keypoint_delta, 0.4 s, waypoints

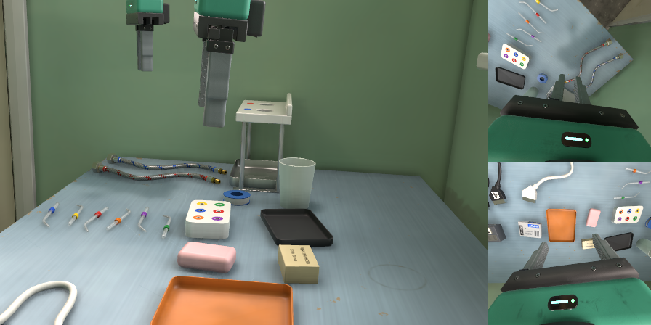R -32 81 571, -6 100 4, -13 -5 99, 90. L -185 75 1022, 2 100 -1, -38 2 92, 20. Camera 322, 1 24 97, 100 -5 0

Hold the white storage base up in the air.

R499540552443502522542496512 L505518478516501496499499491
